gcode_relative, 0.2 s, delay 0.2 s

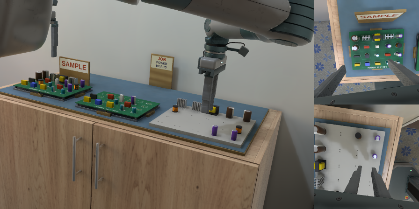R 503 -439 99, 0 1 -100, -99 11 0, 30. L 617 283 169, 0 0 -100, 0 -100 0, 128. Base. Camera -573 -622 446, 90 30 -31, 33 -94 8

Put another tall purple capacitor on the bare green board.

T1 G91 G1 X-8.9 Y-25.7 Z-17.2
